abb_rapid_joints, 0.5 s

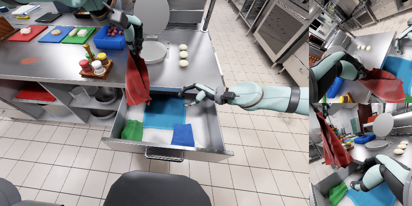R joints 82 75 -91 121 -29 5 174, 442 -72 950, -29 78 -55, 93 37 2, 34, tips 13 16 104, 18 63 105, 4 63 105. L joints 119 71 -80 118 112 -78 75, 474 97 1127, 0 -1 -100, -90 43 -1, 0, tips 12 -35 105, 18 -45 105, 4 -43 105. Torso joints 214. Base. Head 6 46. Camera 155 8 1325, 57 7 -82, 10 -100 -2
T_ROB_R: MoveAbsJ [82.3,75.5,-91.3,121.1,-29.0,4.6,173.7], vmax, fine, tool0;
T_ROB_R: g_MoveTo 34.4;
T_ROB_R: Set_thumb [12.9,16.0,104.1];
T_ROB_R: Set_index [17.9,62.8,104.9];
T_ROB_R: Set_middle [3.5,63.1,105.4];
T_ROB_L: MoveAbsJ [118.8,70.7,-79.6,117.8,112.0,-78.2,75.3], vmax, fine, tool0;
T_ROB_L: g_MoveTo 0.0;
T_ROB_L: Set_thumb [12.4,-35.0,104.7];
T_ROB_L: Set_index [17.7,-45.2,105.2];
T_ROB_L: Set_middle [3.6,-42.7,105.4];
Set_torso [214.1];
Set_base [0.0,0.0,0.0];
Set_head [5.6,45.8];

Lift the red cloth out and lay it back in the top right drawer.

T_ROB_R: MoveAbsJ [71.9,73.2,-84.0,125.8,-14.3,-11.8,171.5], vmax, fine, tool0;
T_ROB_R: g_MoveTo 34.2;
T_ROB_R: Set_thumb [13.1,15.8,104.1];
T_ROB_R: Set_middle [3.6,63.3,104.9];
T_ROB_L: MoveAbsJ [123.0,68.1,-84.4,116.5,110.9,-84.4,91.6], vmax, fine, tool0;
T_ROB_L: Set_thumb [14.1,-53.0,97.0];
T_ROB_L: Set_index [16.8,-34.2,100.4];
T_ROB_L: Set_middle [4.0,-36.7,102.4];
Set_base [-0.1,0.0,0.0];
Set_head [5.7,45.8];
